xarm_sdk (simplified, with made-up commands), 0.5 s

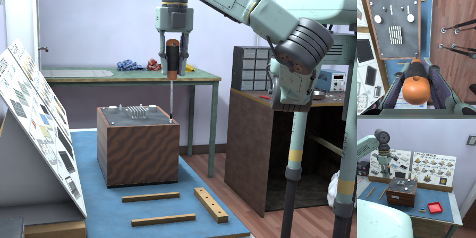R 606 72 311, 0 0 -100, -100 -1 0, 29. Base. Camera 868 1120 441, -25 -94 -24, -97 25 4
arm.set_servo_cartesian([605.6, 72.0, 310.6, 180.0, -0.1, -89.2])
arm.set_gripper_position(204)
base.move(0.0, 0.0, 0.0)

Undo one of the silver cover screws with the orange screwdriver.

arm.set_servo_cartesian([606.4, 71.4, 311.2, 179.8, -0.4, -148.3])
arm.set_gripper_position(0)
base.move(-0.1, 0.1, 0.0)
